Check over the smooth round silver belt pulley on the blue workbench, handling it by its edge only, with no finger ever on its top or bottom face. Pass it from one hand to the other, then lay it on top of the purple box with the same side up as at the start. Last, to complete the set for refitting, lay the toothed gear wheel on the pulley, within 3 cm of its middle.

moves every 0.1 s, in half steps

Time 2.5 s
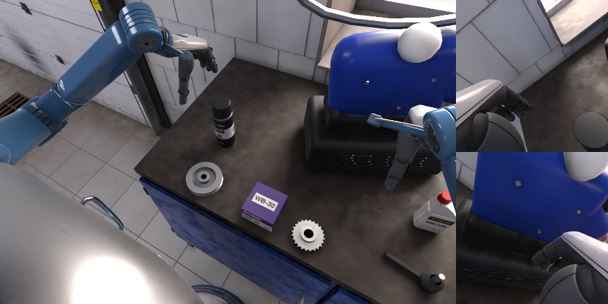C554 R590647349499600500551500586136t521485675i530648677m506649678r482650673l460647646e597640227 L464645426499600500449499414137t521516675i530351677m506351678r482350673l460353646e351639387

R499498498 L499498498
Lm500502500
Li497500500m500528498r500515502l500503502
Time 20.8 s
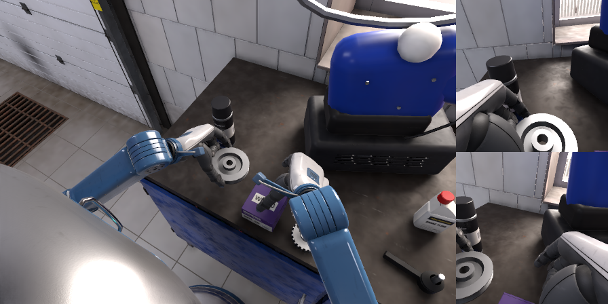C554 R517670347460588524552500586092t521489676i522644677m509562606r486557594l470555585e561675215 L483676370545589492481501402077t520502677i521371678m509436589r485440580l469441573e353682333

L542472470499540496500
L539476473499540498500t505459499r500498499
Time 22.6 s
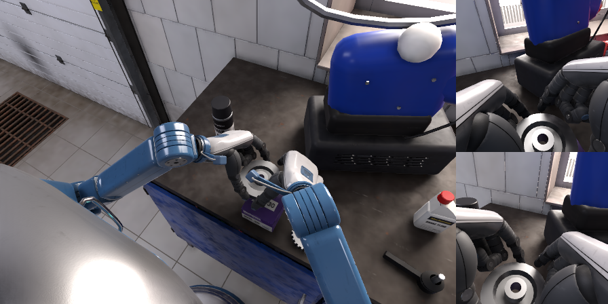C554 R513670349460588524552500586092t521489676i522644677m509562606r486557594l470555585e559676218 L505671355541588476449500414077t522502677i521371678m509436589r486439580l469441573e371682343

R474498511
R481498507t500503500i500496500 Lt502459499
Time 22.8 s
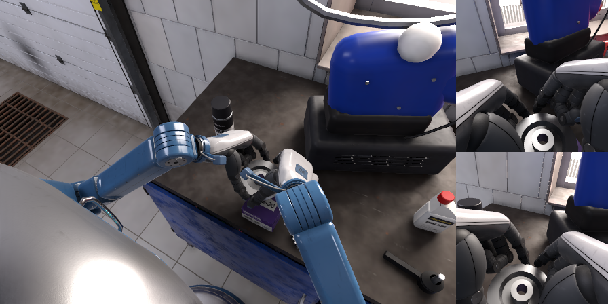C554 R511670351460588524552500586092t521489676i522643678m509562606r486557594l470555585e557677221 L505671355541588476449500414077t522502677i521371678m509436589r486439580l469441573e371682343

R490498502502498499500t500507500i500493500
Ri500493500
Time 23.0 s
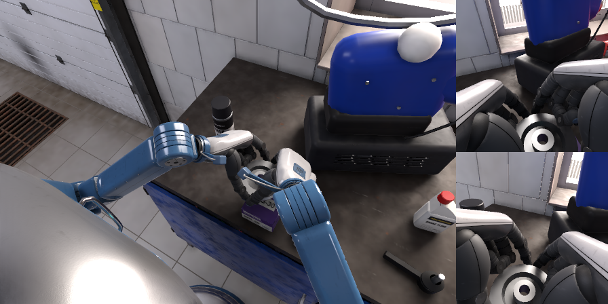C554 R510670351460588525551499586084t522494676i522637678m509562606r486557594l470555585e556678222 L505671355541588476449500414077t521502677i521371678m509436589r486439580l469441573e371682343

Rt500506500i500493500
Rt500506500i500493500
Rt500506500i500499500
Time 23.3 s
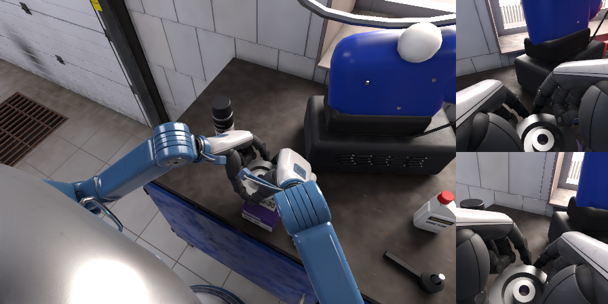C554 R510670351460588525551499586078t522499676i522634677m509562606r486557594l470555585e557678221 L505671355541588476449500414077t521502677i521371678m509436589r486439580l469441573e371682343

Rt500502501i500496501m500500499
Rt500516502i500480502m500500497r500500498l500501497
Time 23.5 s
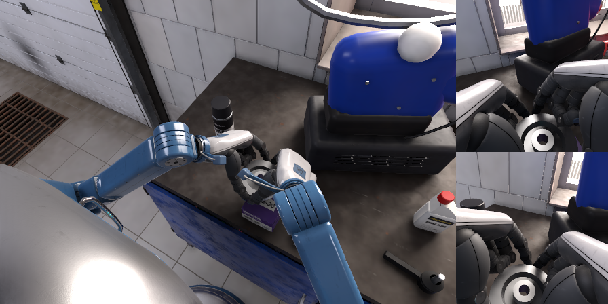C554 R510670351460588525551499586077t521499677i522634678m509562605r486557594l470555585e557678221 L505671355541588476449500414077t520502677i521371678m509436589r486439580l469441573e371682343

Rt501532500i501464500m500499495r500500496l501500496
Rt502544498i503454498m500500495r500500496l501501496
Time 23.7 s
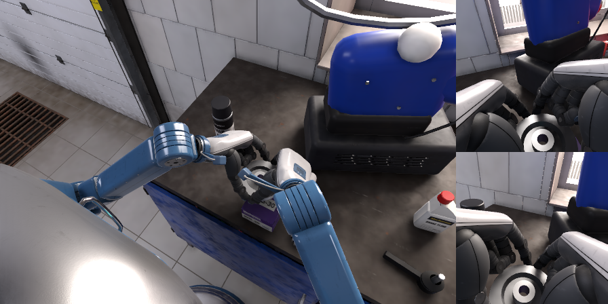C554 R510670351460588525551499586075t521501677i521632678m509561602r486557591l470555582e557678221 L505671355541588476449500414077t520502677i521371678m509436589r486439580l469441573e371682343

Rm500500495r500500496l501501496
Ri503455497m500500495r500500496l501501496
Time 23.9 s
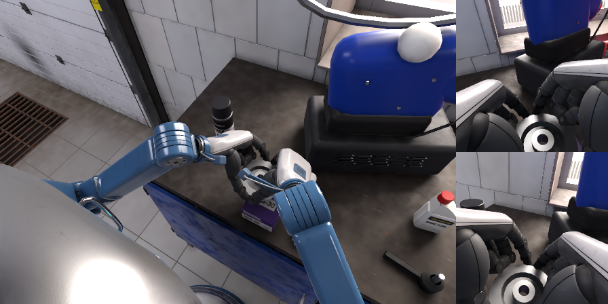C554 R510670351460588525551499586075t521501677i521632678m509562599r486557589l470556580e557678221 L505671355541588476449500414077t520502677i521371678m509436589r486439580l469441573e371682343

Rm500500496r500501496l501501497 L498494501499500498500
Rm500500496r500501496l500501497 Lt504458500i503541497
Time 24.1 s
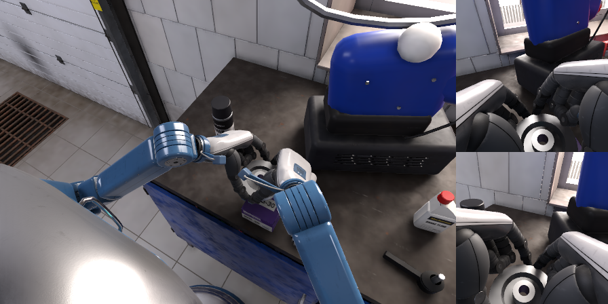C554 R510670351460588525551499586075t522501677i521632678m509562596r486557586l470557577e557678221 L505671355541588476449500414077t520502677i521371678m509436589r486439580l469441573e371682343

Rm500500496r500501496l500501497
Rm500500496r500501496l500501497
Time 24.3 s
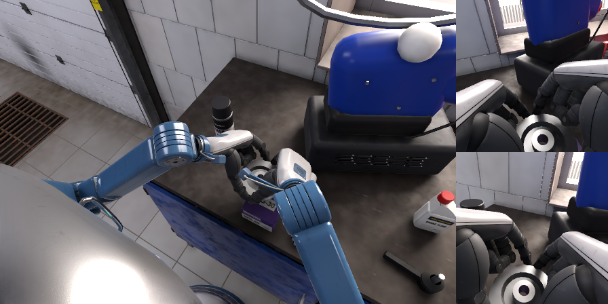C554 R510670351460588525551499586075t522501677i521632678m509562593r486558583l470558575e557678221 L505671355541588476449500414077t520502677i521371678m509436589r486439580l469441573e371682343

Rm500501496r500501497l500501497 L499498498500500500500t502479502i501521501
Lt500500499i500499500
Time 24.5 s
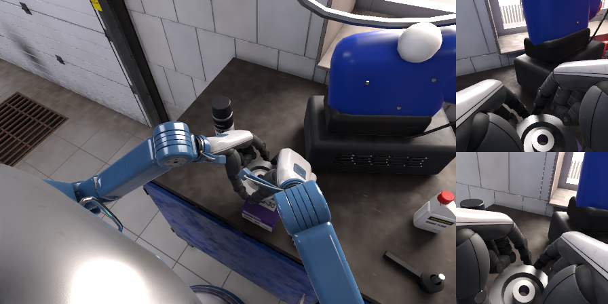C554 R510670351460588525551499586075t521501677i521632678m509562590r486558581l469559573e557678221 L505671355541588476449500414078t520503677i520371678m509436589r486439580l469441573e371682343

Rm500502498r499502498l500501498 L497498499500498500500t500501500
L497496499i500499500
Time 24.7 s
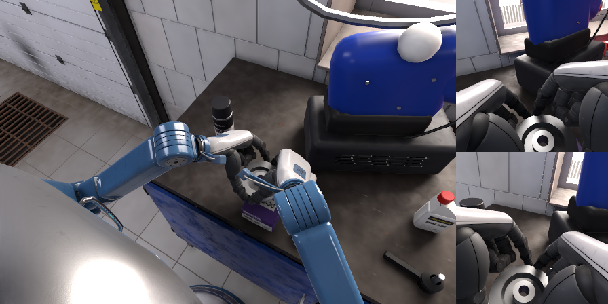C554 R510671351460588524551499586076t521501677i521632678m509564589r486560580l469559572e557678221 L505671355541588476449500414081t520505676i520370678m509436589r486439580l469441573e371682343

R497496499500500500500 Li500499500
Lt500499501i500499500
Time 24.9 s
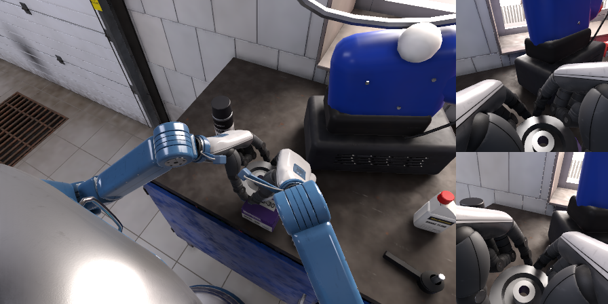C554 R510671351460588524551499586076t521501677i521632678m509564589r486560580l469559572e556678221 L505671355541588476449500414082t519505677i520369678m509436589r486439580l469441573e371682343

Lt501503500i500495500m500500501r500500501l500500501
Lt502507499i501489500m500501507r500500504l501502505
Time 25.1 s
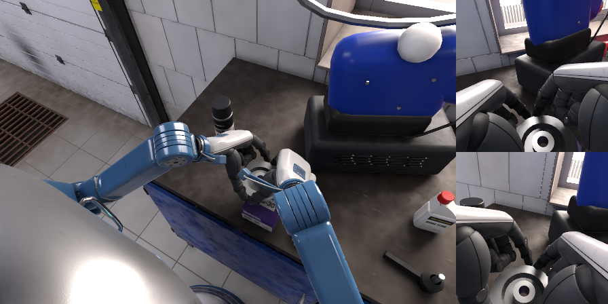C554 R510671351460588524551499586076t520501677i521632678m509564589r486560580l469559572e556678221 L505671355541588476449500414086t520507677i520365678m509436590r486439580l469441573e371682343

L487492505t502508499i501492500m500503510r500503508l500502504
L470482517500502500500t501504500i501496500m500502511r500502505l501502507e474486522
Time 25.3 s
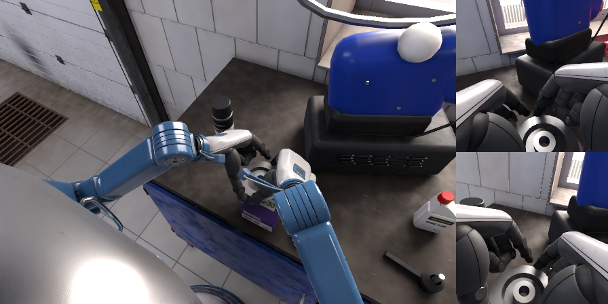C554 R510671351460588524551499586076t520501677i521632678m509564589r486560580l469559572e556678221 L504670356541588476450500414094t521514676i521359678m509439598r486441586l469443577e371682343

R499494496500498500500 L456466531i500498499m500500508r500503507l501501506e466476536
R500494494500496500500 L449446542t500498501r500502506l501501506
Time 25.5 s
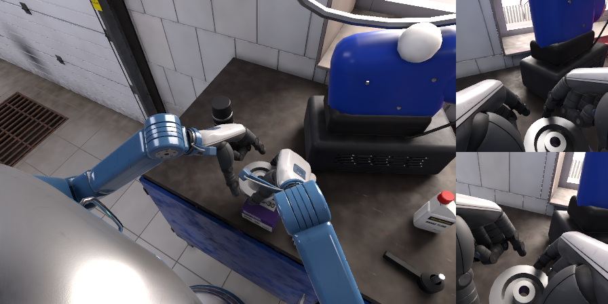C554 R510671351460588524550499587076t520501677i521632678m509564589r486560580l469559572e557678221 L499667360541588476449500414093t521512676i521358678m509438603r486442590l470444582e367679346

R503498490500490500500 L453432547m500499503l500500503
R503500484500486500500 L464422547i500499500r500500503l500501502
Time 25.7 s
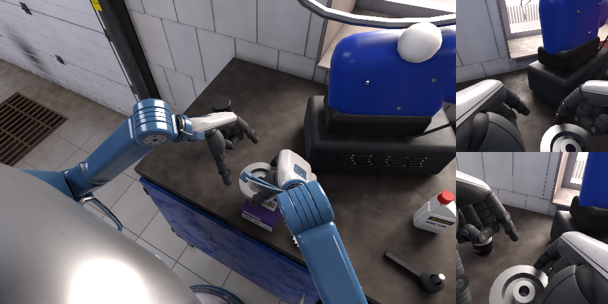C554 R510671350459589523548499588076t520501677i521632678m509564589r486560580l469559572e558677220 L495661364541588476449501414094t521512676i521357677m509438604r486443592l469444584e365676351

R505502479501482502500 L473422544t500499500
R508502474501476502500 L478424540
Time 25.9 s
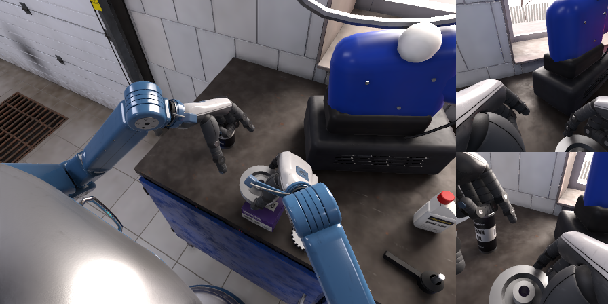C554 R511672347457588519541500591076t520501677i521632678m509564589r486560580l469559572e561675218 L492652370541588476449500414093t522511677i521356678m509438605r486443594l469445585e366673356

R509504473501472502500 L481434535l501500500
R506504476501472502500 L485442529t500501500
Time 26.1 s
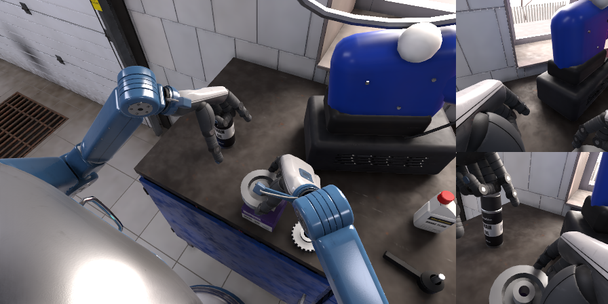C554 R511673345456588515531500595076t520501677i521632678m509564589r486560580l469559572e566671214 L490646373541588476449500414093t522511676i521356678m509438605r486443594l470445585e367670361

R504506477501476502500 L487452524
R505508479501482502500 L490460519
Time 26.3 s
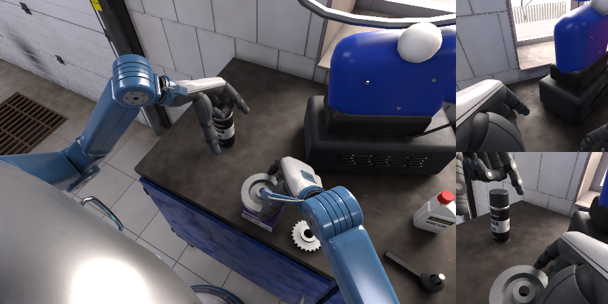C554 R512674342455588511523500597076t520501677i521632678m509564589r486560580l469559572e569668211 L489641376541588476449500414094t521512676i521356678m509438605r486443594l470445585e369668365

R503512480501488502500 L490472512
R501516485
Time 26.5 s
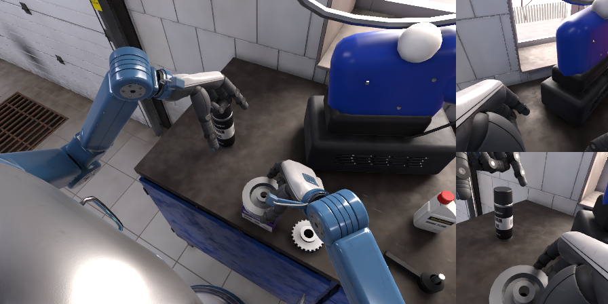C554 R512676341454588509519500598076t520501677i521632678m509564589r486560580l469559572e571666208 L489639377541588476449500414094t521512676i521356678m509438605r486443594l470445585e369667367

R500514489500498500500 L497496499
L499498498
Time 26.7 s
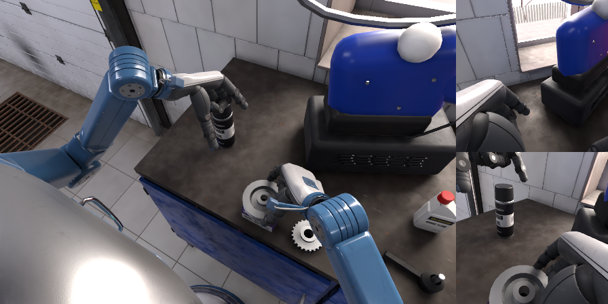C554 R512678340454588509519500598076t520501677i521632678m509564589r486560580l469559572e571665206 L489639377541588476449500414094t521512676i521356678m509438605r486443594l470445585e369666367

hold
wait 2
R497496499
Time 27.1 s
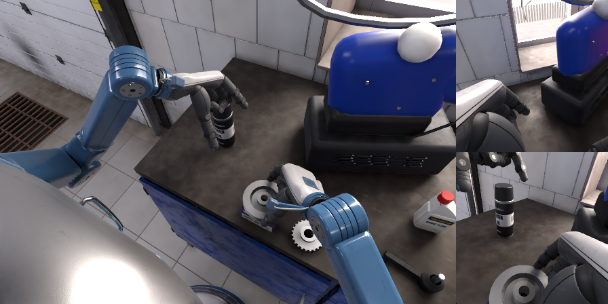C554 R512678340454588509519500598076t520501677i521632678m509564589r486560580l469559572e571665206 L489639377541588476449500414094t521512676i521356678m509438605r486443594l470445585e370666368

R497498499
R499500498501498502500
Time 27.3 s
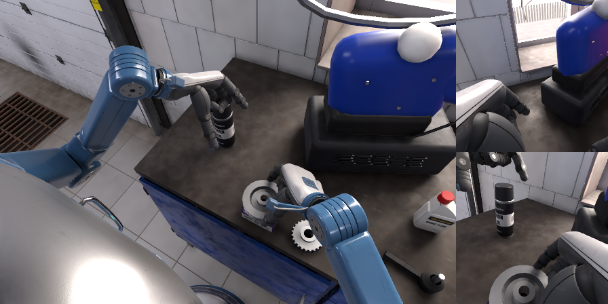C554 R512678340454588509519500598076t520501677i521632678m509564589r486560580l469559572e571665206 L489639377541588476449500414094t521512676i521356678m509438605r486443594l470445585e370666368

R499502498
R500504500
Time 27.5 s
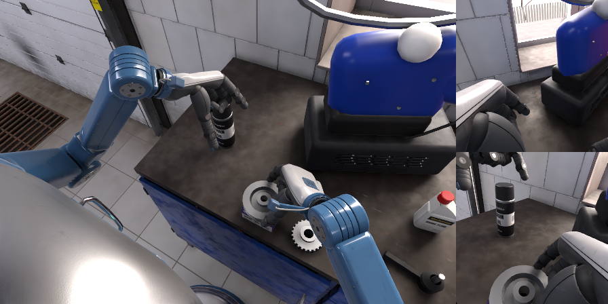C554 R512679340453588509518500598076t520501677i521632678m509564589r486560580l469559572e571665206 L489639377541588476449500414094t521512676i521356678m509438605r486443594l470445585e370666368

R499504498
R499508498
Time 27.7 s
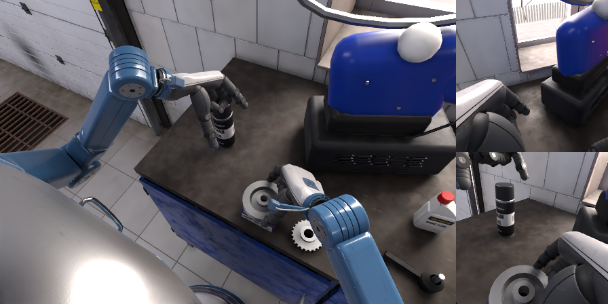C554 R512679340453588509518499598076t521501677i521632678m509564589r486560580l469559572e571665206 L489639377541588476449500414094t521512676i521356678m509438605r486443594l470445585e370666368

R497510499
R497498499
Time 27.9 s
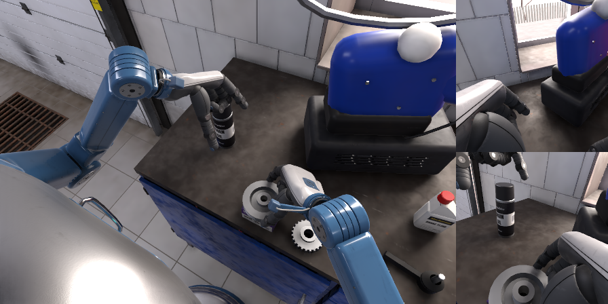C554 R513679340453588509518500598076t522500677i521632678m509564589r486560580l469559572e571665206 L489639377541588476449500414094t521512676i521356678m509438605r486443594l470445585e370666368

hold
hold
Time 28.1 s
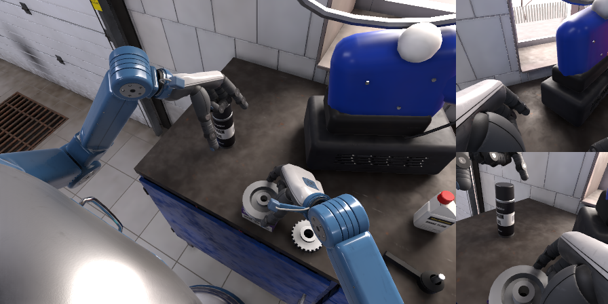C554 R512679340453588509518500598076t521500677i521632678m509564589r486560580l469559572e571665206 L489639377541588476449500414094t521512676i521356678m509438605r486443594l470445585e370666368

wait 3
Rt501526501i502473501
Rt500504501i500495501
Rt500499500i500501500
hold
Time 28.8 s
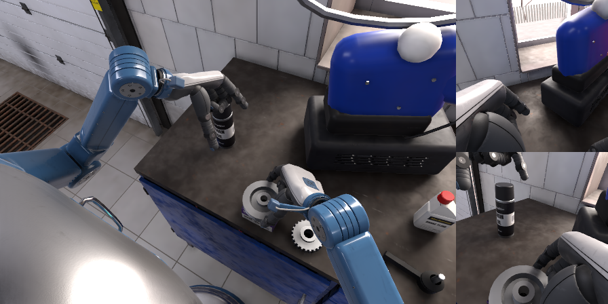C554 R512679340453588509518500598079t521498677i521634678m509564589r486560580l469559572e571665206 L489639377541588476449500414094t521512676i521356678m509438605r486443594l470445585e370666368

Rt501500500i500501500
hold
Rt500497500i500503500
R501496497t500492500i500508500m500498507r500497504l500499502
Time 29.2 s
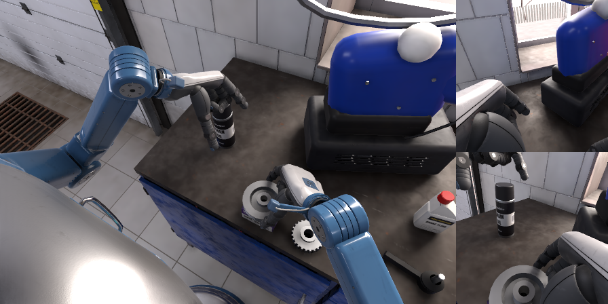C554 R512679340453588509518500598083t521496677i521637678m509564589r486560580l469559572e571665206 L489639377541588476449500414094t521512676i521356678m509438605r486443594l470445585e370666368

R519482493t500491499m500497510r500498509l501497508
R539468486t500499499i501500500m500498511r500500507l501498505
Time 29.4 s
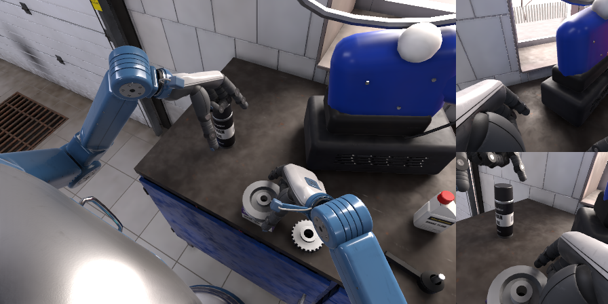C554 R515677339453588509518500598091t521489676i521643678m509561598r486558586l469557577e572664205 L489639377541588476449500414094t521512676i521356678m509438605r486443594l470445585e370666368

R560464472t500502500i500498500m500500508r500500504l501498508
R569474456i500498500m500501506r500499507l501499507
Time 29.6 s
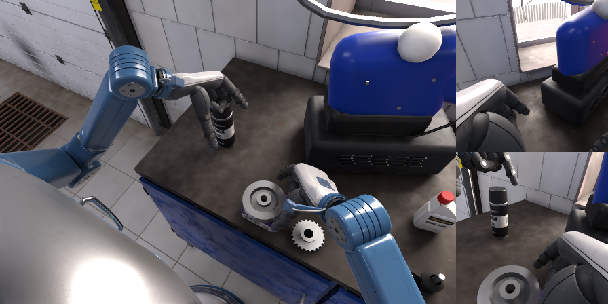C554 R521674336453588509518499598088t521492676i521640678m509561603r486558589l469556581e576660202 L489639377541588476449500414094t521512676i521356678m509438605r486443594l470445585e370666368

R572492440t500504500i500496500r500499506l501499505
R565510434t500507500i500494500
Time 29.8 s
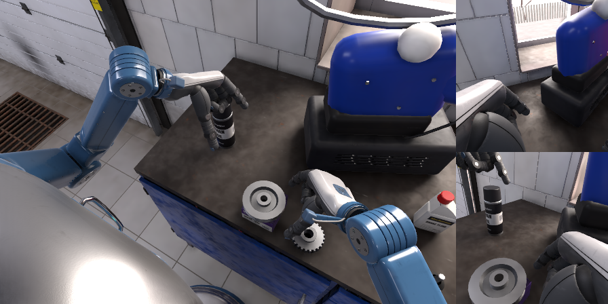C554 R529673330453588509518499598083t521495677i521637678m509562605r486557593l470555585e580652193 L489639377541588476449500414094t521512676i521356678m509438605r486443594l470445585e370666368

R555526435498502501500t500505500i500494500e511436413
R544536446497502499500t500505500i500495500
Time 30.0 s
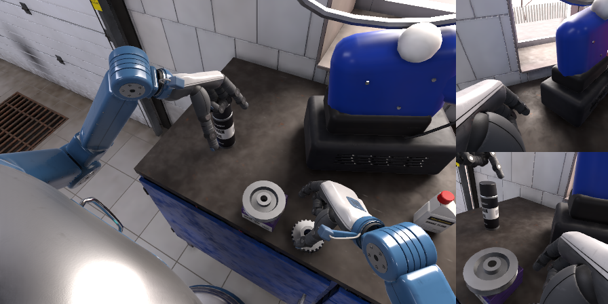C554 R534676324453588509519500598078t521498677i521633678m509562605r486557594l470555585e582644183 L489639376541588476449500414094t521512676i521356678m509438605r486443594l470445585e369666367

R530544459i500496501
R520548474t500513501i500487501m500500497r500500497l500500498
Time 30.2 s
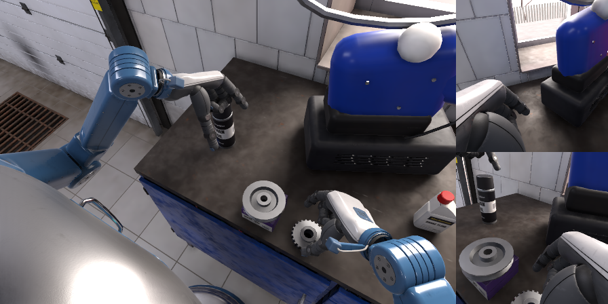C554 R537681320454588509519500598073t521501677i521630678m509562605r486557594l470555585e581640177 L489639377541588476449500414094t521512676i521356678m509438605r486443594l470445585e370666368

R508544487t500502500i500499500m500500501r500500501l501500500
R502536495t500505500i500496500m499500500r500500499l500500499
